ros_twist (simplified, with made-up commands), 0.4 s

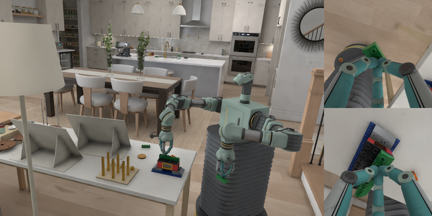R 597 -43 114, 2 0 -100, -69 -72 -1, 0, tips 0 -7 147, 6 4 147, -5 4 147. L 461 337 149, 0 0 -100, 100 5 0, 0, tips 0 7 147, 7 -5 146, -5 -4 147. Base. Camera 1285 1177 833, -45 -84 -29, -89 46 5

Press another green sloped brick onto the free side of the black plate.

right_twist: {linear: {x: -0.003, y: -0.002, z: -0.034}, angular: {x: 0.00, y: 0.00, z: 0.00}}
right_gripper: {position: 0.000}
right_thumb: {thumb_x: 0.000, thumb_y: 0.000, thumb_z: 0.000}
right_index: {index_x: 0.000, index_y: 0.000, index_z: 0.000}
right_middle: {middle_x: 0.000, middle_y: 0.000, middle_z: 0.000}
left_twist: {linear: {x: -0.001, y: 0.001, z: 0.000}, angular: {x: 0.00, y: 0.00, z: 0.00}}
left_gripper: {position: 0.000}
left_thumb: {thumb_x: 0.000, thumb_y: 0.000, thumb_z: 0.000}
left_index: {index_x: 0.000, index_y: 0.000, index_z: 0.000}
left_middle: {middle_x: 0.000, middle_y: 0.000, middle_z: 0.000}
cmd_vel: {linear: {x: 0.000, y: 0.000}, angular: {z: 0.000}}
